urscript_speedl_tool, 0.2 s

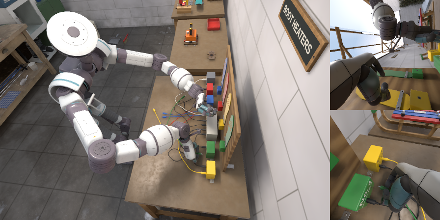R 87 1100 503, 45 84 30, -17 41 -90, 0, tips 25 48 133, 27 74 135, 8 56 79. L 195 872 633, 72 7 -69, 54 57 62, 11, tips 24 -36 133, 26 -80 136, 9 -54 93. Base. Camera 1127, -9 78 62, 99 11 0

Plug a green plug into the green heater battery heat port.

speedl(in_tool([0.031, -0.027, 0.018, 0.07, -0.49, -0.15]), a=5) # right
rq_move(255) # right
set_thumb([0.000, 0.000, 0.000]) # right
set_index([0.000, 0.000, 0.000]) # right
set_middle([0.000, 0.000, 0.000]) # right
speedl(in_tool([0.000, 0.000, 0.000, 0.00, 0.00, 0.00]), a=5) # left
rq_move(231) # left
set_thumb([0.000, 0.000, 0.000]) # left
set_index([0.000, 0.000, 0.000]) # left
set_middle([0.000, 0.000, 0.000]) # left
set_base([0.000, 0.000, 0.00])
